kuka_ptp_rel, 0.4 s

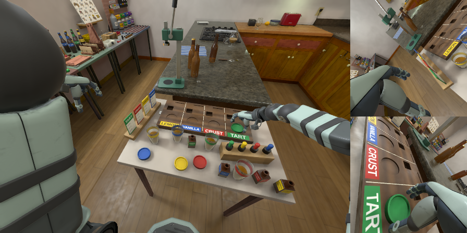R joints 112 31 40 68 18 -27 -71, 648 -216 52, -1 2 -100, 77 64 0, 70, tips 12 -2 104, 20 80 105, 5 80 105, -9 34 54. L joints 156 -11 -74 110 -72 -23 -10, 412 387 297, 0 0 -100, -100 2 0, 80, tips 13 8 104, 20 -84 105, 5 -87 105, -9 -34 56. Torso joints 684. Base. Camera 134 17 579, 68 16 -71, 22 -98 0

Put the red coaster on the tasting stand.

R: PTP_REL {A1 11.59, A2 3.26, A3 2.63, A4 14.46, A5 7.97, A6 3.92, A7 3.80}
R: GRIP(73.5)
R: SET_thumb({thumb_x -0.1, thumb_y -1.9, thumb_z 0.0})
R: SET_index({index_x 0.0, index_y 1.7, index_z 0.0})
R: SET_middle({middle_x 0.1, middle_y 1.7, middle_z 0.0})
L: PTP_REL {A1 -5.87, A2 2.38, A3 11.12, A4 -8.16, A5 0.55, A6 4.68, A7 -0.80}
L: GRIP(64.5)
L: SET_thumb({thumb_x 0.2, thumb_y -6.3, thumb_z 1.3})
L: SET_index({index_x -0.1, index_y 2.2, index_z 0.6})
L: SET_middle({middle_x -0.1, middle_y 2.8, middle_z 0.5})
L: SET_ring({ring_x 0.0, ring_y -0.4, ring_z -1.6})
